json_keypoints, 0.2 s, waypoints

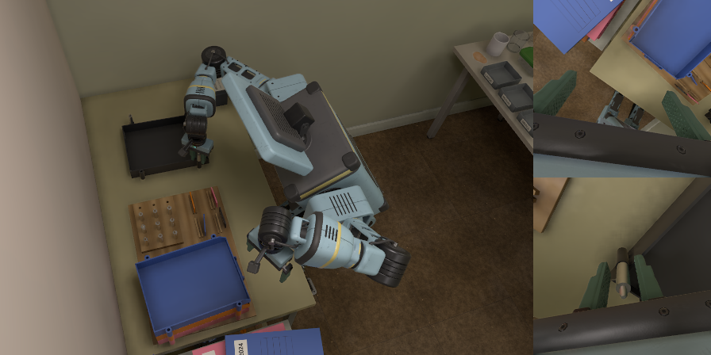R 394 -261 62, 0 -1 -100, 77 -63 1, 32. L 357 371 432, 0 0 -100, 45 -89 1, 110. Base. Camera 616 827 1611, -24 -50 -83, -94 32 8
{"right": {"points": [393.9, -260.5, 181.6, 374.4, -245.0, 61.4, 414.4, -277.8, 61.8]}, "left": {"points": [356.8, 371.7, 551.5, 386.5, 313.3, 431.8, 327.9, 429.3, 431.2]}, "base": [0.0, 0.0, 0.000]}

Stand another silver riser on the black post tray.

{"right": {"points": [393.9, -260.5, 197.6, 374.4, -245.0, 77.4, 414.4, -277.8, 77.9]}, "left": {"points": [356.9, 371.8, 551.4, 386.6, 313.3, 431.7, 328.0, 429.3, 431.1]}, "base": [-0.1, -0.1, 0.000]}
